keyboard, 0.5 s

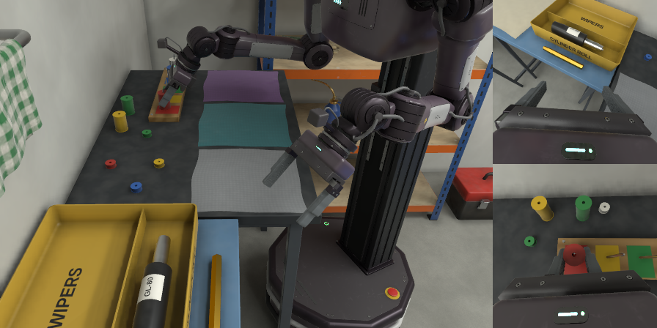R -238 568 1115, -57 82 -7, -12 0 99, 35. L 79 488 572, -63 71 -32, -45 0 89, 110. Base. Camera 1422, 1 58 81, 100 -1 0

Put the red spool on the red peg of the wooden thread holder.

R> f6 x3
